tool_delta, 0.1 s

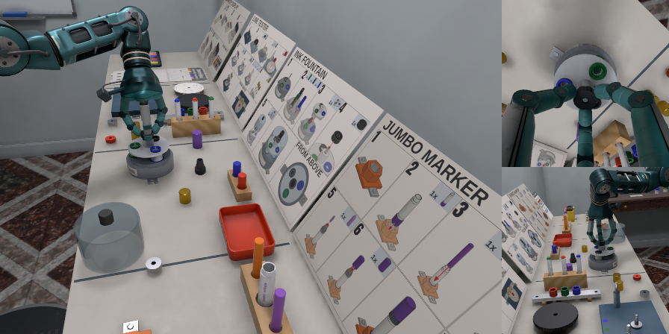R -237 419 773, 0 100 0, -33 0 94, 26, tips 0 -22 151, 19 11 152, -18 11 151. Camera 1361, 2 55 83, 100 -4 0

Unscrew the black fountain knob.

R500500500499500457483t500517492i479488487m521488487
